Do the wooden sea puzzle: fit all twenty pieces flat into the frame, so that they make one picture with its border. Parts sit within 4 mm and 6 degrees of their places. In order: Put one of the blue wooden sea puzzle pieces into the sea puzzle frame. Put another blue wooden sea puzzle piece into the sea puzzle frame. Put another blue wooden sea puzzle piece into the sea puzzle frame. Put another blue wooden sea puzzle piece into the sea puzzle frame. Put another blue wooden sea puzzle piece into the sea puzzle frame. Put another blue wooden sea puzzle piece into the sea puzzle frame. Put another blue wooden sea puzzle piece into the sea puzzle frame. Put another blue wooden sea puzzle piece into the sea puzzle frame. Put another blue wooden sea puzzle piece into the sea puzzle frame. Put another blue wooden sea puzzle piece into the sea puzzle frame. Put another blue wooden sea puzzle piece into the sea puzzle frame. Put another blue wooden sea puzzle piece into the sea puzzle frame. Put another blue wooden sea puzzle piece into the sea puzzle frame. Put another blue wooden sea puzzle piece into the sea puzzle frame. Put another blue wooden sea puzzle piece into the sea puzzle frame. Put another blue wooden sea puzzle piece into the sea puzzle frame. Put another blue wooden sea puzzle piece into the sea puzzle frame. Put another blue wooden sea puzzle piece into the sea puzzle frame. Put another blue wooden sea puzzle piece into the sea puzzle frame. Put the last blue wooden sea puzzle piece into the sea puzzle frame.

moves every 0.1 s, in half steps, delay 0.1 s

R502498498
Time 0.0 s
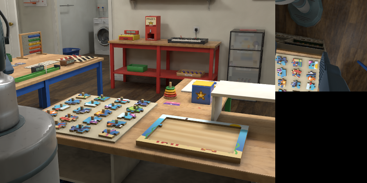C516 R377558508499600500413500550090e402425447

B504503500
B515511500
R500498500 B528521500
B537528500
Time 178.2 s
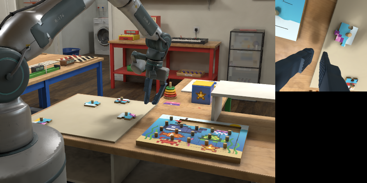C516 R507600569485599506408484536019e469485502

R418498598
R418498600
R420498598500500498500
R428500590
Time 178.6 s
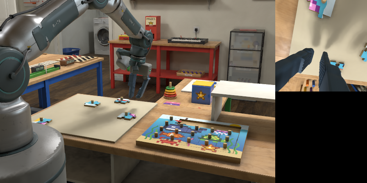C516 R491599590485599506408484537019e460492512

R436502578
R452506558
R466510540
R482512520502502500500
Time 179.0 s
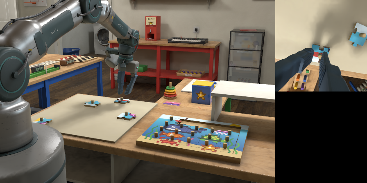C516 R477601608486599505408485537019e453503521

R492512508
R498506500
hold
hold
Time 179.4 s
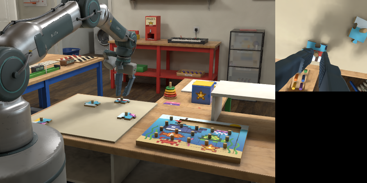C516 R475603610486599505408485537019e452507523

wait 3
R501496496
R503496495
hold
hold
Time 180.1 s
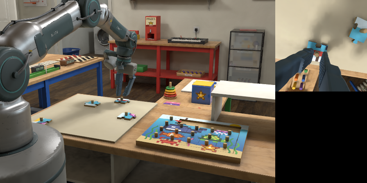C516 R476603610486599505408485537019e452507523

hold
R497510497
R497522497502500502500
R499526496
R503518497
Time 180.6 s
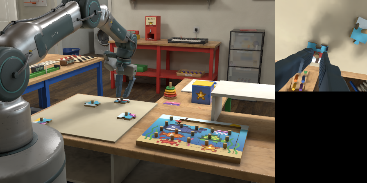C516 R475605610486599506408485537019e452508523

R501512496
R499506496500500500481
hold
hold
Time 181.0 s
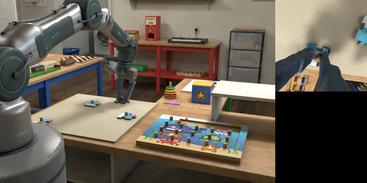C516 R476609610485599506409484537019e453509524

hold
R500500498
hold
hold
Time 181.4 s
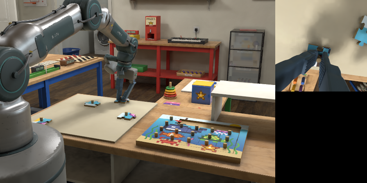C516 R476608610485599506409484537010e453509524

R500498498
R500492498
R500480498
R503466493
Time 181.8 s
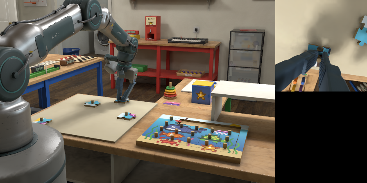C516 R476608610485599506409484537009e453509524

R513458483
R524458470
R542466452
R559478433
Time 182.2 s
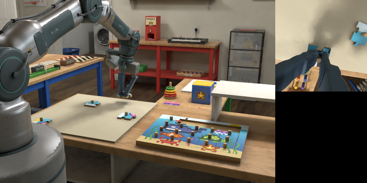C516 R479601606485599507408484537009e453503521

R575488415
R583494405
R587496403
R587496403498502500500
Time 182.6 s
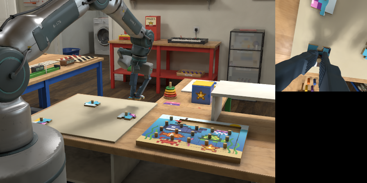C516 R492599592485599507409484537009e461493512

R587496403
R587496403
R587498403500500500500
R587498403500502500500
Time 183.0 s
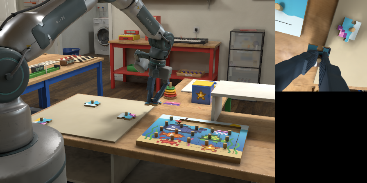C516 R512599569485599507409483538009e470487502

R585498403
R583498405
R577498415498500500500
R567502425
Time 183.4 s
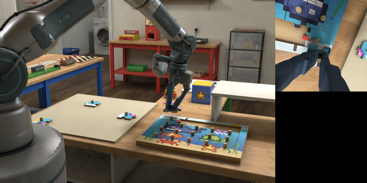C516 R530599550484598508409483539009e479485492

R548512442
R534520458
R517524476
R506520490
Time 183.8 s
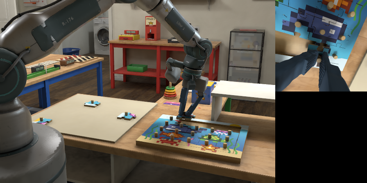C516 R540602539484598507409482539009e486487486

R500512498
hold
R498498498
hold
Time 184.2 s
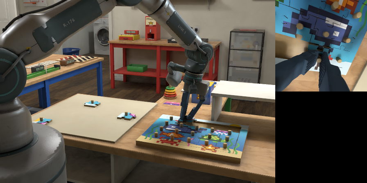C516 R541605538484599507409483539009e487489486

hold
hold
R496496501
R494496501
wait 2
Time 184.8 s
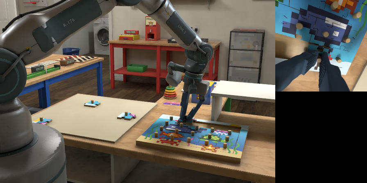C516 R540605538484599507409483539009e487489486

hold
R498500498502504500500
R497502497502504502500
R497502497
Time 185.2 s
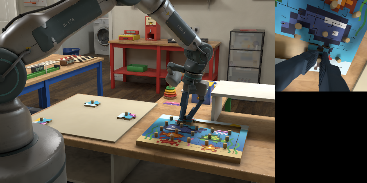C516 R540605538484598508410483540009e487489486

R498502498
R498502500
R498504500
hold
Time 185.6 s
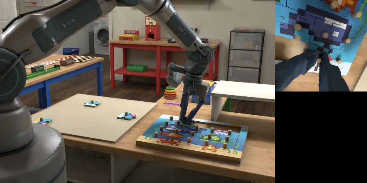C516 R540606538484598508410482540009e488489486

hold
R498500500
R496498501
hold
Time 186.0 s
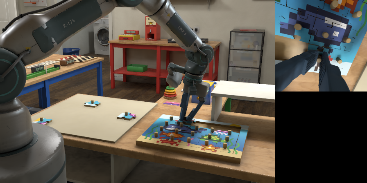C516 R540606538483598508410482540009e488490486

R496498501
R498498498
hold
hold
R498498498
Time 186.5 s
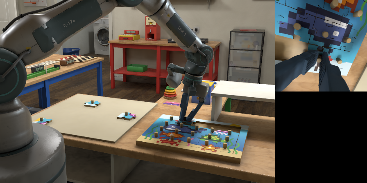C516 R540606538484598508410482540009e488490486

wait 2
R496500499
R496504499500498500500
R496506501
R496504501500498500510
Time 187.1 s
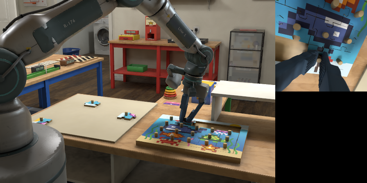C516 R540607538484598508410482540009e488490486

hold
hold
hold
R498494498
R496478499
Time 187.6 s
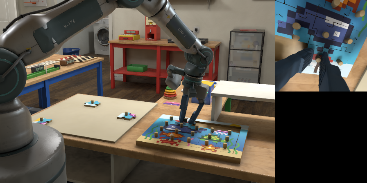C516 R540608538483598508410482539019e488490486

R494460501
R483456508500488498500
R469466515500472500500
R445478531500454500500
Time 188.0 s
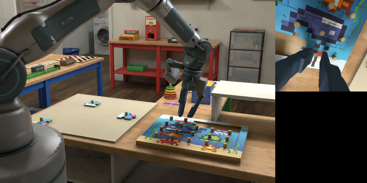C516 R539602539484598507409482537019e486487486

R427486541500438500500
R411494549500424498500
R403496552500418498500
R402496557500414500500
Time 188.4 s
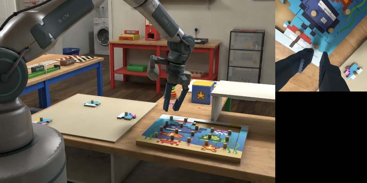C516 R525599547483599500402483496019e479484492

R402496557500414500500
R402498557500414500500
R400496555500414500500
R402498557500412500500
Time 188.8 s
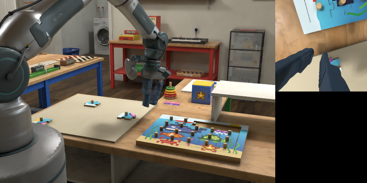C516 R503599560488599490427484434019e467483501

R402498557500414500500
R403498559500414500500
R403496559502414500500
R404498558502414500500
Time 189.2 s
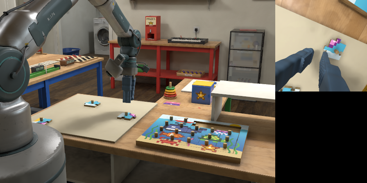C516 R483599573497599485479484404019e454483510

R404498558502414500500
R404498558500414502500
R404496558500414502500
R414498554502422502500
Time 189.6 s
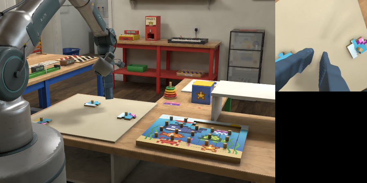C516 R464599585506599486539485409019e441484516

R424502546502432502500
R444506533502448502500
R460510523502464502500
R478512513502480502500
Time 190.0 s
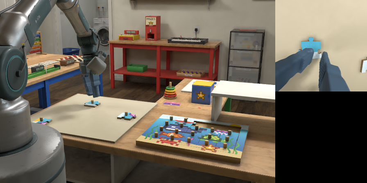C516 R450601595511599491575486435019e431487520

R491512504500492500500
R498508498500498500500
hold
hold
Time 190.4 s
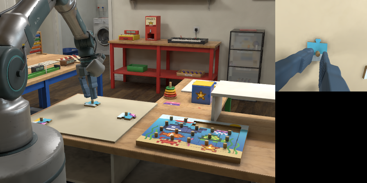C516 R447603596511599491579486440019e429489522

hold
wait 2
R503498497
hold
hold
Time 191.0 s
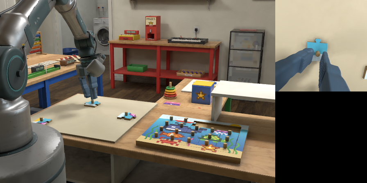C516 R447603596511599491579486440019e429489522

R501496496
hold
R502498498
R502510498
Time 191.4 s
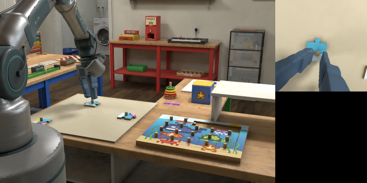C516 R448603596511599492579486440019e429489521

R502522498
R500524498
R500518498
R500510498
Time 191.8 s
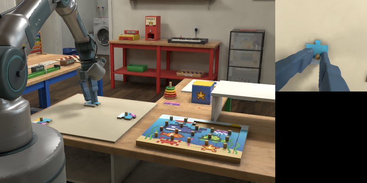C516 R448607596511599491579486440019e429491523

R500506498502500500481
hold
hold
hold
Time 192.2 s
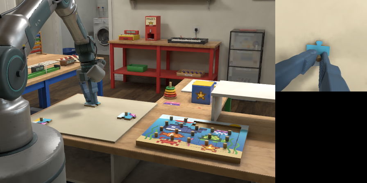C516 R448609596511599492579486440011e429492523

hold
R501496496
R501490496
R503478495
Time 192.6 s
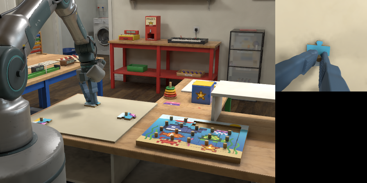C516 R448609596511599492579486440010e429492523

R505464495500504502500
R516458488500512500500
R529458481500524500500
R550468468500540500500
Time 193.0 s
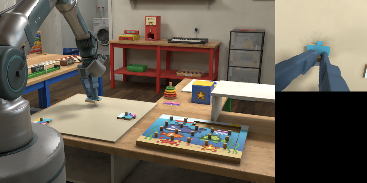C516 R449603595511599492577486437010e430488521

R568478456498556500500
R586488446498572500500
R595494440498580500500
R601498436500584498500
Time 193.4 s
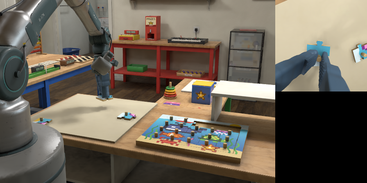C516 R464599586506599487541486410010e438484517

R601496436500584498500
R599496439500584500500
R599498439498584500500
R601498438498584500500
